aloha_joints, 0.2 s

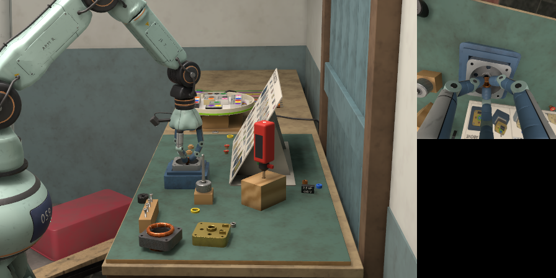R joints -34 38 98 -5 40 -33, 427 296 90, 0 0 -100, 34 94 0, 10, tips 0 -13 146, 12 7 146, -11 6 147. Torso joints 306. Base. Camera 616 -1483 693, -7 95 -29, 100 6 -2
[-0.594, 0.666, 1.706, -0.086, 0.690, -0.569, 0.07, 0.000, -0.013, 0.146, 0.012, 0.007, 0.146, -0.011, 0.006, 0.147, 0.306, 0.000, 0.000, 0.000]

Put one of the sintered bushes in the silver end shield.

[-0.593, 0.673, 1.703, -0.087, 0.686, -0.570, 0.00, 0.000, -0.005, 0.142, 0.002, 0.001, 0.141, -0.001, -0.001, 0.141, 0.306, 0.000, 0.000, 0.000]
